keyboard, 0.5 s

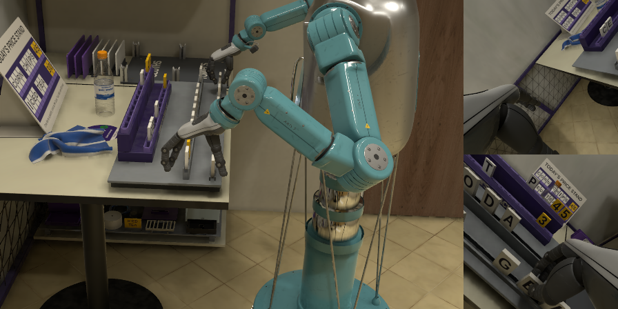R -11 760 2071, -5 100 0, -100 -5 1, 12, tips 15 33 124, 24 60 126, 6 62 125. L -49 625 1164, 0 100 0, 98 0 -22, 96, tips 15 12 123, 21 -106 124, 4 -106 125. Base. Camera 1599, 2 45 89, 100 -4 0

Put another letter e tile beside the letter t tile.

R> r2 x12 thumb 0 0 -1 index 0 -2 0 middle 0 -6 0
